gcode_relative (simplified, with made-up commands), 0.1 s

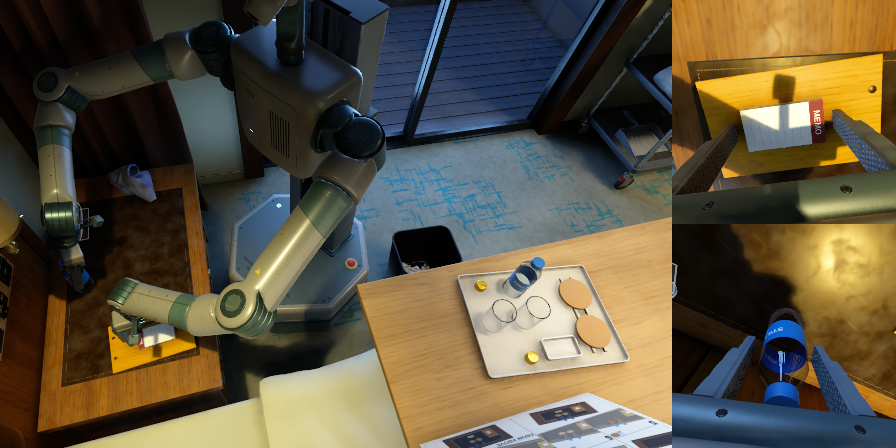R 663 -282 572, 25 -6 -97, 24 97 0, 74. L 610 6 521, 0 0 -100, 88 -47 0, 123. Base. Camera 667 593 1769, -47 -31 -83, -65 75 9

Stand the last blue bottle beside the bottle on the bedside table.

T1 G91 G1 X-2.2 Y0.8 Z16.3 A0.0 B0.0 C0.0 S77.5
T2 G91 G1 X-0.6 Y0.3 Z16.7 A0.1 B0.1 C0.2 S128.0
